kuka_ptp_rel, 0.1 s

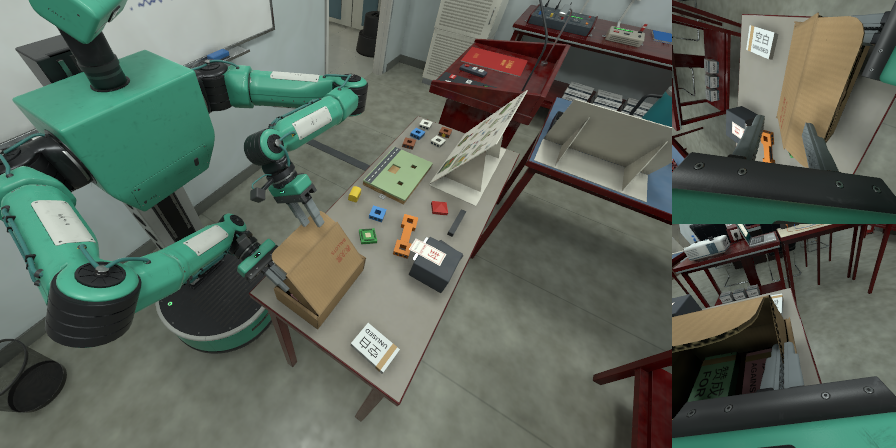R joints 96 11 -129 122 -163 97 133, 556 -38 110, 92 -4 -38, -5 -100 -3, 2. L joints 88 34 -82 125 58 -96 -3, 546 91 241, 58 0 -82, -82 0 -58, 48. Torso joints 614. Base. Camera 847 -276 826, -33 53 -78, 83 56 3

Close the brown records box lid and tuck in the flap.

R: GRIP(3.6)
L: PTP_REL {A1 -0.83, A2 0.02, A3 -0.23, A4 -0.51, A5 -0.18, A6 0.80, A7 -0.12}
